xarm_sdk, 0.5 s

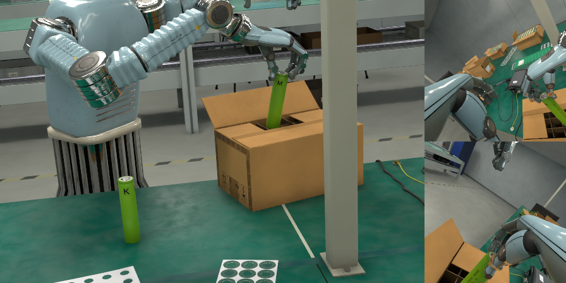R 590 84 278, -9 14 -99, 52 85 7, 26, tips 17 69 127, 25 112 127, 6 112 128, -11 107 123, -28 109 106. L 491 197 425, 0 0 -100, -100 0 0, 108, tips 16 -23 126, 25 -155 127, 6 -155 127, -11 -156 122, -28 -156 103. Camera 1467 -1260 631, -60 74 -30, 79 61 -7
right.set_servo_cartesian([589.8, 84.0, 278.3, 175.7, -8.6, 149.1])
right.set_gripper_position(207)
right.move_thumb(16.6, 69.5, 127.1)
right.move_index(25.0, 112.3, 127.5)
right.move_middle(6.4, 112.3, 127.7)
right.move_ring(-11.1, 106.6, 122.5)
right.move_little(-27.6, 109.0, 106.2)
left.set_servo_cartesian([490.7, 197.2, 425.3, 180.0, 0.0, -90.0])
left.set_gripper_position(850)
left.move_thumb(16.1, -22.9, 126.4)
left.move_index(24.9, -155.2, 127.3)
left.move_middle(6.5, -155.1, 127.3)
left.move_ring(-11.3, -155.9, 122.4)
left.move_little(-27.9, -155.7, 103.1)

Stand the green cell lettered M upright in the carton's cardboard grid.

right.set_servo_cartesian([582.1, 73.7, 272.4, 171.2, -6.0, 149.8])
right.set_gripper_position(89)
right.move_thumb(17.8, 79.6, 125.0)
right.move_index(24.1, 104.9, 126.4)
right.move_middle(6.4, 106.7, 126.6)
right.move_ring(-11.2, 106.5, 122.5)
right.move_little(-27.5, 108.9, 106.2)
left.set_servo_cartesian([490.6, 196.9, 425.4, 180.0, 0.0, -90.0])
